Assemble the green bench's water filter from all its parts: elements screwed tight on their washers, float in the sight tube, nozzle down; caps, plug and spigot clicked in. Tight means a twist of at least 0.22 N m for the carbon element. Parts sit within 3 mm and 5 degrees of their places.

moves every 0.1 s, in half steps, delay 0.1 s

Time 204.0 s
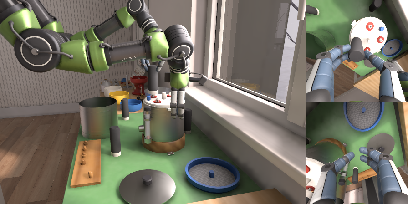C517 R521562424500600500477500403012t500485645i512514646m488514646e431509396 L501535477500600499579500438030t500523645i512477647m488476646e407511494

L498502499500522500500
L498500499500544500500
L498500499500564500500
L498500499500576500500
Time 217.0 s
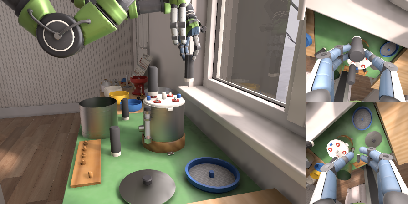C517 R521503424505600503473505404013t500484645i512514646m488515646e444499397 L540524494500600500545500411030t500524645i512478646m488477646e445468503

hold
hold
hold
hold
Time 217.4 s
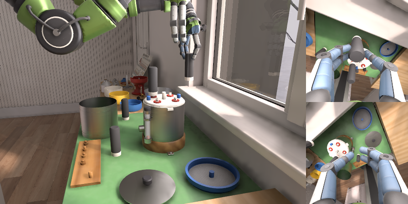C517 R521502424505600503473505404013t500484645i512514646m488515646e444499397 L541523494500600500545500411030t500524645i512478646m488477646e445467503

hold
L480496485502496501500
L464494468502492501500
L441494445500486500500
L424490431500482500500
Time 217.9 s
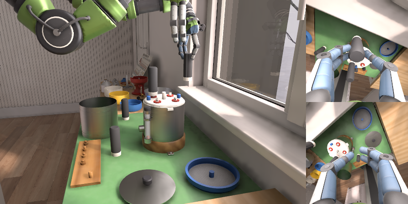C517 R521502424505600503473505404013t500484645i512514646m488515646e444499397 L538523491500600500547500412030t500524645i512478646m488477646e444471502

L411490420500480500500
L407488415500478500500
L404490411500478500500
L405490409500476500500
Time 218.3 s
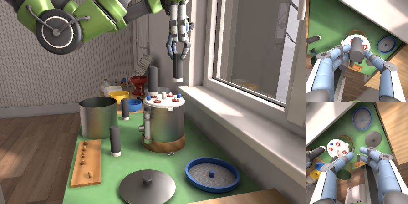C517 R521502424505600504473505404013t500484645i512514646m488515646e444499397 L525522478500600500557500418030t500524645i512478646m488477646e433489496

L405492409500476500500
L408496413499476502500
L422516426499480502500
L441538445499482502500
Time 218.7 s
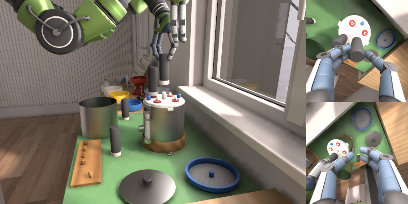C517 R521502424505600504473505404013t500484645i512514646m488515646e444499397 L510521464500600500567500426030t500524645i512478646m488477646e421501489

L464552468500486500500
L483550488
L494534498500496500500
hold
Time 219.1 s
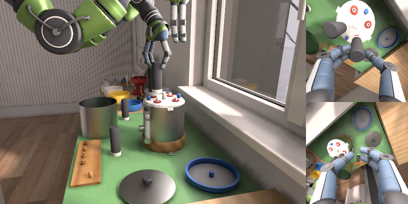C517 R521502424505600504473505404013t500484645i512514646m488515646e444498397 L505530458500600500573500431030t500524645i512478646m488477646e413507486

hold
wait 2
L497508503497500501500
L499520504
L499528504
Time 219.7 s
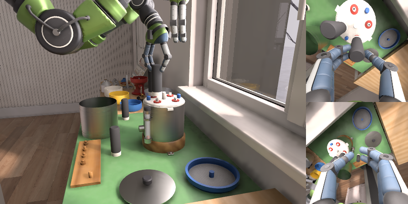C517 R521502424505600504473505404013t500484645i512514646m488515646e444498397 L505531458499600500573500431030t500524645i512478646m488477646e413507486

L499526504
L497518503
L497508501498502499500
L497502501498520499500
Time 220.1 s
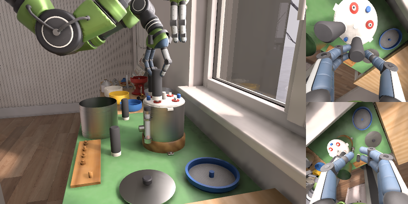C517 R521502424505600504473505404013t500484645i512514646m488515646e444498397 L505535459499600499573500431030t500524645i512478646m488477646e412508487

L497500501500542500500
L498500499500564500500
L498500499500576500500
L498500499500582500500
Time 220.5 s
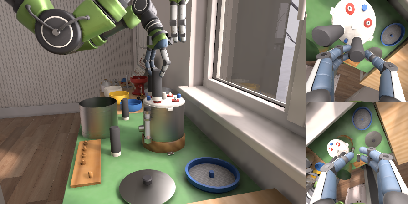C517 R521502424505600504473505404013t500484645i512514646m488515646e444498397 L505535459499600499555500417029t500524645i512478646m488477646e415506488

L497500501500580500500
L496500499500570500500
L498500499498558499500
L498500499497538501500
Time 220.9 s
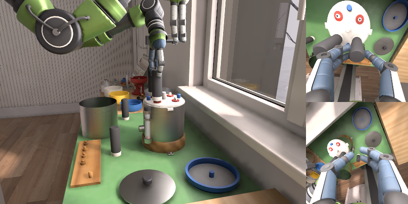C517 R521502424505600504473505404013t500484645i512514646m488515646e444498397 L505535458499600500520500402029t500524645i512478646m488477646e419503488

hold
hold
L497500501500502500500
hold
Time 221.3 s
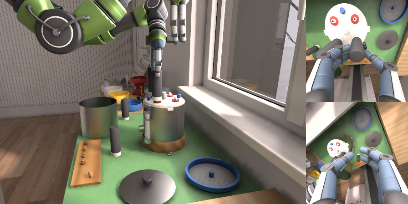C517 R521502424505600503473505404013t500484645i512514646m488515646e444498397 L505535458498600499503499400029t500524645i512478646m488477646e422500488

hold
Lt500494499i500506499m500506498
Lt500499500i500501500m500501500
Lt500501500i500499500m500499500
Lt500503500i500497500m500497500
Lt500504500i500496500m500496500
Lt500508500i500491500m500491500
